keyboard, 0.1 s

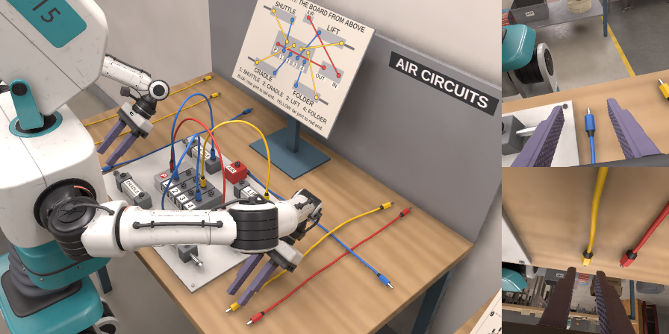R -27 967 702, -60 63 -50, 64 0 -77, 27. L -439 953 1200, -64 63 -45, -57 0 82, 62. Base. Camera 1000, 0 64 77, 100 0 0

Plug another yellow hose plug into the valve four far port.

R> f7
